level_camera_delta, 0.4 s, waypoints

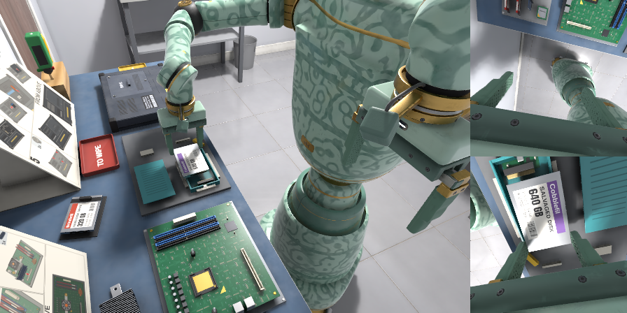R -124 531 611, -1 100 2, -92 0 -40, 69. L 193 285 255, 0 100 0, -40 0 92, 110. Base. Camera 588, 1 68 73, 100 -2 0

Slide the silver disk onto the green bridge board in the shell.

R510500500501499501490 L500500500 B500500500
